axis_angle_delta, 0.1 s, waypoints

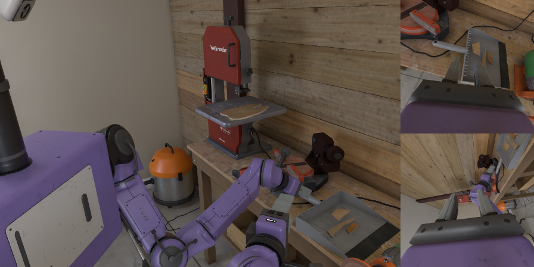R 481 234 297, 17 99 -1, -1 0 -100, 46. L 507 588 137, 50 63 -60, 80 -61 2, 34. Camera 518 -371 714, -31 88 -37, 95 30 -7

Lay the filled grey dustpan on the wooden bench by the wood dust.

done
